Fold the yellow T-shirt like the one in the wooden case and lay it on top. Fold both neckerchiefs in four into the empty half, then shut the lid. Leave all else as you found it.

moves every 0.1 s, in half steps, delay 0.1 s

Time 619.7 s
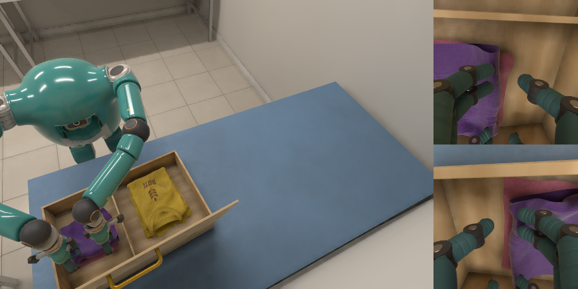C555 R393740295510599489452515586028t500477646i512522647m488522647e319672331 L418742309503599485550486414028t500523645i512478647m488478646e440680388

R501460498 L501460498
R500460500t500497500i500503500m500503500 L500458500t500504500i500496500m500496500
R495456507t500496500i500504500m500503500 L494456508
R489452519502500501500m500503500 L489452519502500501500t500504500i500496500m500496500
R487450525504500501500t500495500i500505500m500505500e484466508 L486450527t500504500i500496500m500496500e513466512
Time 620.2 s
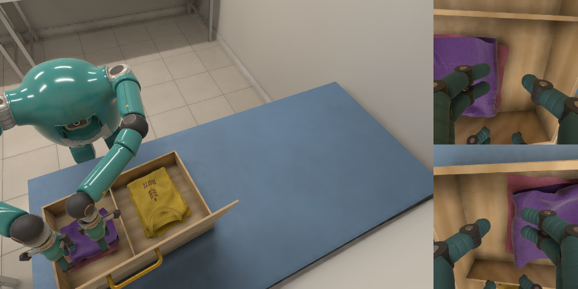C555 R392728297510599489451514586037t500472646i512526647m488526647e317666332 L416730310503599485550486414037t500528645i512474647m488474646e440674389

R487450525t500497500i500503500m500503500 L486448527503500502500t500504500i500496500m500496500e507460510
R487450525503500502500t500495500i500506500m500506500 L484450526t500505500i500495500m500495500
R484450526t500497500i500503500m500503500 L485452524503500502500i500496500
R485450524503500502500t500494500i500506500m500506500 L485450524503502502500t500505500i500494500m500494500
R488454523 L487454525m500496500
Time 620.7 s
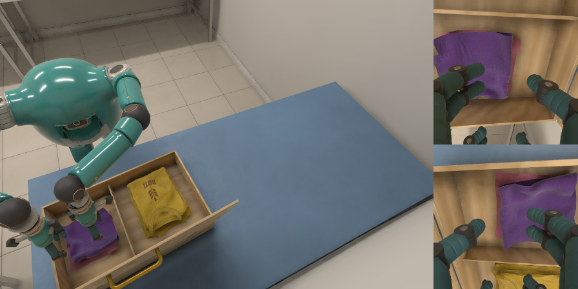C555 R388715304509599492451511587049t500467646i512532647m488532647e313658334 L412717317501599488549489414049t500534645i512467647m488467646e442665392

R492472514 L491472516503500500500
R497490505502500501500 L497492505
L501500498502500501500
L501500498
hold
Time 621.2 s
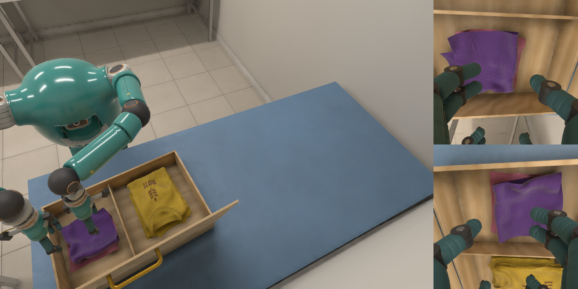C555 R387711306508599493451510587055t500463646i512535647m488535647e312657335 L412713319501599489549490414054t500536645i512464647m488465646e443663393

hold
R500506500t500499500i500502500m500502500 L499506502t500502500i500499500m500498500
R499510502502500501500t500496500i500504500m500504500 L499510502502500501500t500504500i500497500m500496500
R495514504503498502500 L498514503503498502500
R495516504503498502500i500503500m500503500 L497516505503498502500t500503500i500496500m500496500
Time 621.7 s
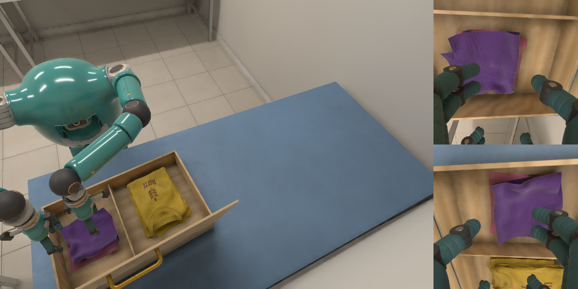C555 R387713306508600494451509586060t500461646i512538647m488538647e312657334 L411715320500600490550492414060t500539645i512463647m488462646e443664393

R492520504504498501500t500496500i500504500m500504500 L495520507503498502500t500504500i500496500m500496500
R493522507506496502500i500504500m500504500 L497522508503498502500i500496500m500496500
R491526506505496503500t500494500i500506500m500506500 L497526508506498502500t500506500i500494500m500494500
R491528506505498503500t500496500i500504500m500504500 L497528508506498502500t500504500i500496500m500496500
R490532507505498503500t500493500i500507500m500507500 L494532508507498505500t500507500i500493500m500493500
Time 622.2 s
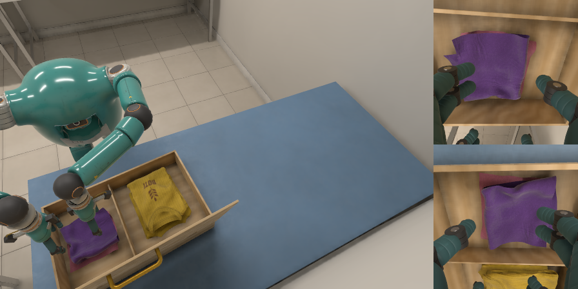C555 R385719308505600499448504585072t500455646i512544647m488544647e311660333 L410721322498600494552496414072t500545645i512456647m488456646e444668392

R489532509507496505500t500496500i500504500m500504500 L493532510507498505500t500504500i500496500m500496500
R489534509507496505500t500492500i500508500m500508500 L495536511505496503500t500508500i500492500m500492500e506512499
R490536507505496503500t500496500i500504500m500504500 L495536511505498503500t500503500i500496500m500497500
R493538507t500493500i500508500m500508500 L496536509t500507500i500492500m500493500
R494540508t500497500i500503500m500503500 L497540508t500502500i500497500m500497500
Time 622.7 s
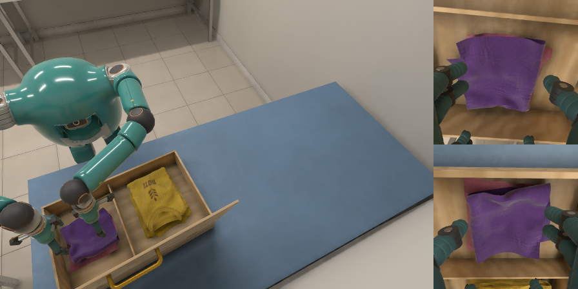C555 R382729310502600504445498584089t500446646i512552647m488552647e310664332 L408731325494600499553502415088t500553646i512448647m488448647e446672392

R497536508t500493500i500507500m500507500 L498538506t500507500i500493500m500493500
R497538508t500497499i500503499m500503499 L497538508500498500500t500502500i500498500m500498500
R497536508t500494499i500507499m500507499 L497536508t500507500i500493500m500493500
R495534507t500497500i500503500m500503500 L498534506t500503500i500498500m500497500
R497534505t500496500i500504500m500504500 L498532503t500505500i500495500m500495500
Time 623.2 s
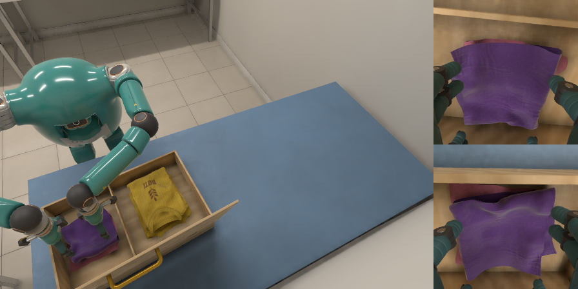C555 R381739312502600503446498584104t500439645i512560646m488560647e309668331 L408741327495600499554502416102t500560646i512441647m488441647e448677392

R499532502 L499532502e500508497
R499530502e504508498 L500530500e498508496
R499526502 L500524500
R502520501 L500522500
R500520500 L500520500
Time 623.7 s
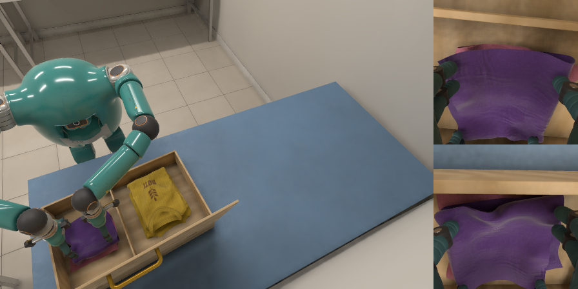C555 R381746313502600503446498584107t500437645i512562647m488562647e309671330 L408748327494600499554502416108t500563646i512438647m488438647e448680392

R501516498 L500516500
R500512500 L500512500
hold
L500502500
hold
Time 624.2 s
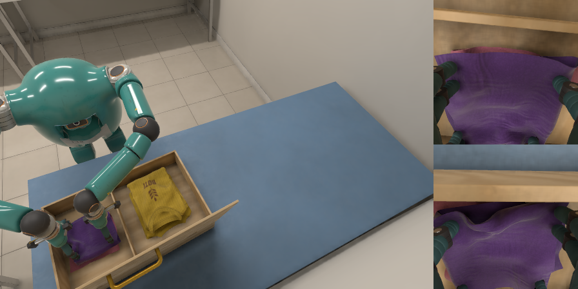C555 R381749313502600503446498584107t500437645i512562647m488562647e310672330 L408751327495600499554502416108t500563646i512438647m488438647e448682392

hold
R500504500 L500504500
R500510500 L500508500
R500512500 L500512500
R500510500 L500510500
L500506500
R500502500
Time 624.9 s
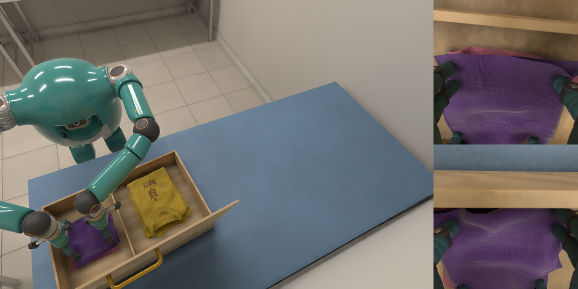C555 R381751313502600503446498584107t500437645i512562647m488562647e310674330 L407753327494600499554502416108t500563646i512438647m488438647e448683391

hold
hold
R501504498 L500504500
R500506500 L500506500
R500506500 L500506500
hold
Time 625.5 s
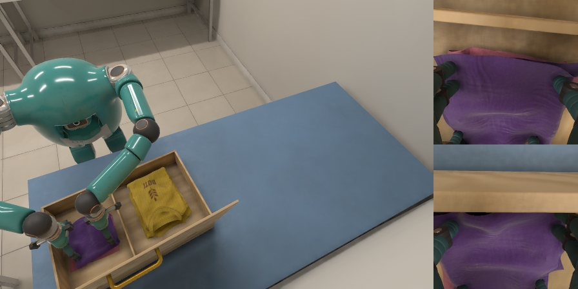C555 R381752313502600503446498584107t500437645i512562647m488562647e310674329 L407754327494600499554502416108t500563646i512437647m488438647e448684391

hold
Lt500500499i500501499
hold
R500498500
R500490500 L500492500
R500480500 L500480500t500500501
R500470500 L500468500
